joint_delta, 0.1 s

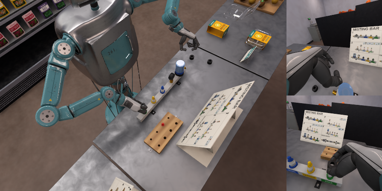R joints 50 60 -81 134 13 -53 110, 390 -122 133, 7 56 -83, 99 -13 0, 25, tips 15 26 125, 21 65 126, 4 66 125. L joints 38 77 -46 144 30 -76 118, 417 281 232, 34 -39 -86, -76 -65 0, 15, tips 17 -26 106, 17 -68 108, 7 -44 74. Torso joints 400. Base. Camera 775 -449 1049, -39 35 -85, 76 64 -9

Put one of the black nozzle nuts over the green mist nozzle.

R514493498498529486487485t501510498i500492498m501497499 L500500500500500501500501t500500500i500500500m500500500
